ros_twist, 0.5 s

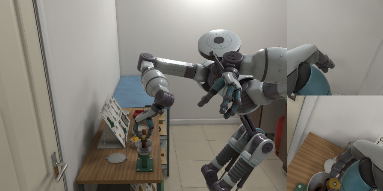R 629 163 1004, 0 -1 -100, 93 -36 0, 22, tips 21 37 152, 33 79 154, 8 79 154. L 435 615 1341, 71 25 -66, 20 -97 -15, 119, tips 21 14 152, 30 -130 154, 6 -130 154. Base. Camera 791 1395 1683, -13 -93 -33, -99 15 -3

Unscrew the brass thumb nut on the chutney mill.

right_twist: {linear: {x: 0.000, y: -0.001, z: 0.000}, angular: {x: 0.01, y: 0.02, z: 1.82}}
right_gripper: {position: 0.007}
right_thumb: {thumb_x: 0.000, thumb_y: 0.003, thumb_z: -0.001}
right_index: {index_x: 0.000, index_y: 0.000, index_z: 0.000}
right_middle: {middle_x: 0.000, middle_y: 0.000, middle_z: 0.000}
left_twist: {linear: {x: 0.000, y: 0.000, z: 0.000}, angular: {x: 0.00, y: 0.00, z: 0.00}}
left_gripper: {position: 0.119}
left_thumb: {thumb_x: 0.000, thumb_y: 0.000, thumb_z: 0.000}
left_index: {index_x: 0.000, index_y: 0.000, index_z: 0.000}
left_middle: {middle_x: 0.000, middle_y: 0.000, middle_z: 0.000}
cmd_vel: {linear: {x: 0.000, y: 0.000}, angular: {z: 0.000}}
